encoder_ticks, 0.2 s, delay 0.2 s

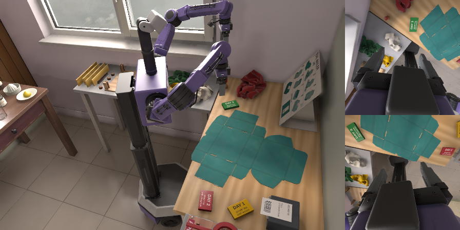R joints 152 39 60 107 100 112 -161, 400 -144 417, 0 0 -100, 0 -100 0, 94. L joints 151 39 48 83 -4 -124 73, 497 267 454, 0 0 -100, 0 -100 0, 94. Torso joints 824. Base. Camera 195 -1219 1219, -4 75 -66, 99 -4 -11
3778,2494,2732,3269,3186,3327,221,94,3769,2489,2590,2988,2001,638,2879,94,824,0,0,2048

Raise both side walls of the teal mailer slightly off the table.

3778,2493,2732,3268,3186,3327,221,94,3769,2490,2590,2989,2000,638,2879,94,824,5,-1,1915
